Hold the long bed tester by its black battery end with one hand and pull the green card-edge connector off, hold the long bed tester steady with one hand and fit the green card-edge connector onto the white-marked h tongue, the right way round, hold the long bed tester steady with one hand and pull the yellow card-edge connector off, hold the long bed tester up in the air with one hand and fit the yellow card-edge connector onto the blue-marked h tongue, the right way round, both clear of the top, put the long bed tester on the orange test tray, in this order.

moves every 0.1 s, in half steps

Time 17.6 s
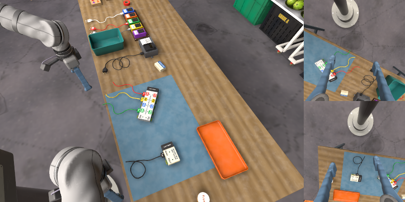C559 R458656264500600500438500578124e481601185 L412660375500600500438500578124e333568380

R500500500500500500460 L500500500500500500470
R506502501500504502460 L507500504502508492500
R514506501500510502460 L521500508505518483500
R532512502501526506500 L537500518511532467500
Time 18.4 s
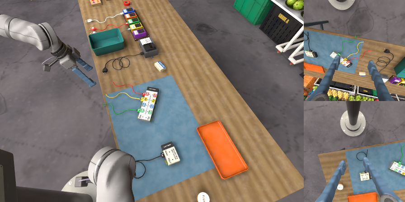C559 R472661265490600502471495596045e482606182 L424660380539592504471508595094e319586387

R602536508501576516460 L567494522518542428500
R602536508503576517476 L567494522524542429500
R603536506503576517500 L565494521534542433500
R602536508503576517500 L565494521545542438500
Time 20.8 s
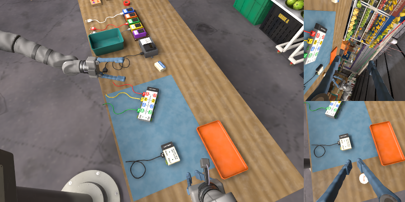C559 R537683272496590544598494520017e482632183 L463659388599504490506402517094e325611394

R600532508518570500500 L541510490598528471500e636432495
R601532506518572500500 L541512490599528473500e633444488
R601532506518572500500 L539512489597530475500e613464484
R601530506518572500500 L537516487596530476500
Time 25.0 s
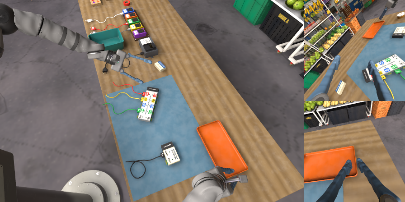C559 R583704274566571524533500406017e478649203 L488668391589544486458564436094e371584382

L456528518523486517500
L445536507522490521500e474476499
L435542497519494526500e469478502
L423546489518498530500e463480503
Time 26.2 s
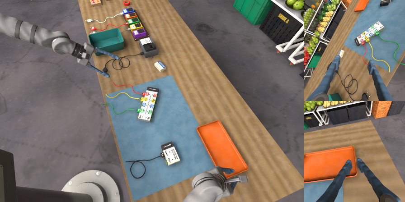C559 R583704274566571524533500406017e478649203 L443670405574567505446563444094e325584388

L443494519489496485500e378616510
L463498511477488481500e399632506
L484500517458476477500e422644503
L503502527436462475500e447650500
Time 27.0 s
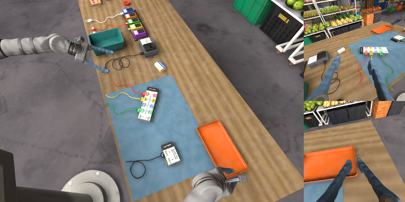C559 R583704274566571524533500406017e478649203 L441671413588548496484521404094e304629389

L552516494442488496500e553584502
L555522478456500504500e564572505
L556534464474512509500e572558506
L554544454489522514500e578546506
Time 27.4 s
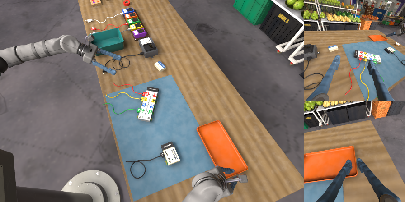C559 R583704274566571523533500406017e478649203 L449674410587547485485498401094e314643389

L552548443501532516500e584534507
L551546437509536516500e588524507
L550538435513540517500e591512506
L548528434513540517500e593502506
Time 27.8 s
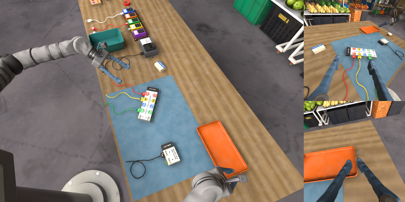C559 R583704274566571523533500406017e478649203 L459683399576556468463498407094e329648390

L546520436515542517500e595492505
L544516435519544516500e597486503
L540514435524548515500e598478499
L536516434530554514500e598474497
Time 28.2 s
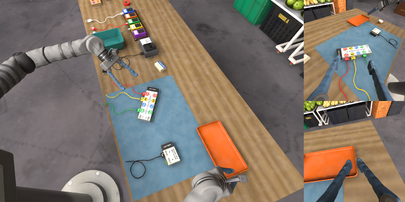C559 R583704274566571523533500406017e478649203 L466686387561567457439503420094e345646391

L529518435534558513500e597468493
L524518440538562512500e596462489
L518514449541564510500e593456486
L515506458541562510500
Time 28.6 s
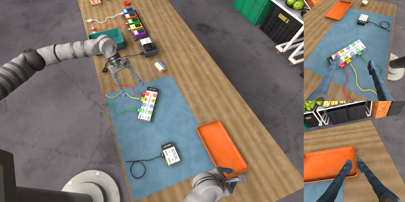C559 R583704274566571523533500406017e478649203 L470689378542578454417512445094e361640390

L512500470539560510500
L508492479536556511500
L507486487536552511500
L503480495534548513500
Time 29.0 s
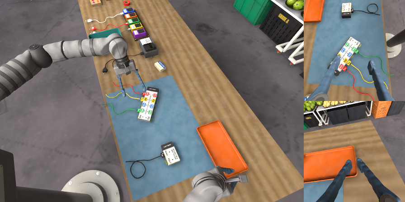C559 R583704274566571523533500406017e478649203 L472688374521591464403515483094e375632387

L502476500530544512500
L501474506528540512500
L500470508526534511500
L500470510525530509500
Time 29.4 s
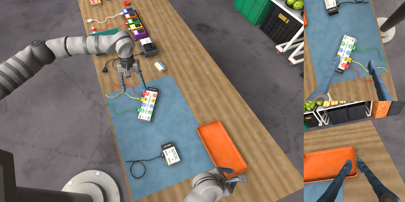C559 R583704274566571523533500406017e478649203 L472683375507597476401509508094e383623383

L500470512521526508500
L498472512517522507500
L498474510515518509500
L498476508513514507500
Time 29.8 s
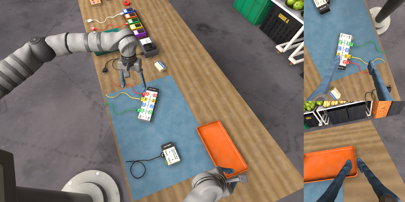C559 R583704274566571524533500406017e478649203 L472678377500599485402503521094e388616380

L500480508511512506500
L501486504507508504500
L499492504505506503500
L500496502
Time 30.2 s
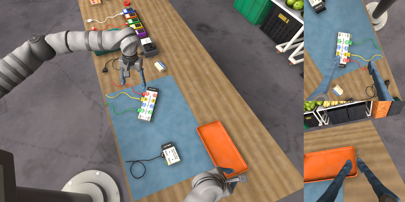C559 R583704274566571524533500406017e478649203 L472676377498599489403500526094e390613378

hold
hold
hold
L509512496
L520528490
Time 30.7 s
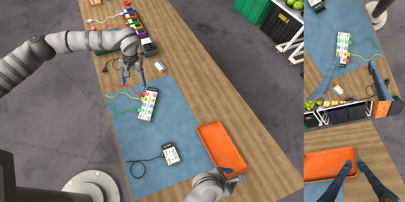C559 R583704274566571524533500406017e478649203 L472676378497599490404500527094e391613378

L539554477500498500500
L555574470
L564588464
L567594462
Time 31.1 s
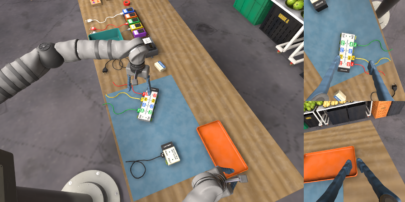C559 R583704274566571523533500406017e478649203 L480687373497599490403499526094e399619371

L557592469500498498500
L544586476
L525568487
L513548495
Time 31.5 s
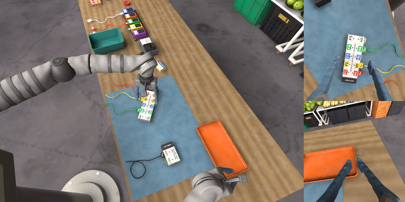C559 R583704274566571523533500406017e478649203 L488702369497599489403500525094e408627361

L504526499
hold
hold
hold
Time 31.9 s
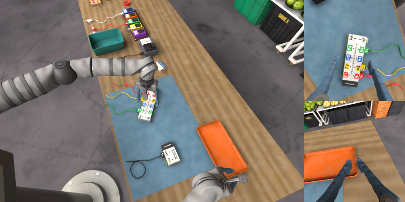C559 R583704274566571524533500406017e478649203 L489705369497599490403500525094e409629361

R504514501 L502512500
R508530502e498498518 L502526500502500500488
R509546504e499496526 L502538498
R508548502e498496528 L500544498504500499500
